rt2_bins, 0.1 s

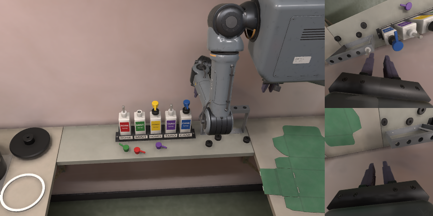R 304 -84 303, 26 1 -96, 0 100 1, 24. L 300 240 280, 15 0 -99, 49 87 7, 30. Base. Camera -850 507 1336, 71 -5 -70, -7 -100 1

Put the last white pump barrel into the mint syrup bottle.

0 128 128 128 128 128 128 189 127 118 120 127 122 134 175 128 128 128
